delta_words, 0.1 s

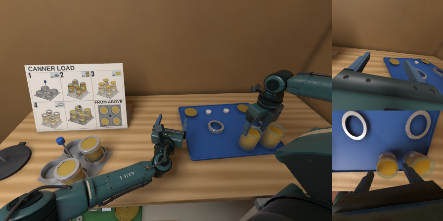R 344 442 407, 2 100 -1, 95 -1 31, 80. L 27 432 451, 23 0 97, 97 1 -23, 94. Base. Head -27 40. Camera 545, 0 65 76, 100 0 0

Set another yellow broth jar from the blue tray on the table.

R down 10 tipaway 0 L right 0 B500500500 E501500
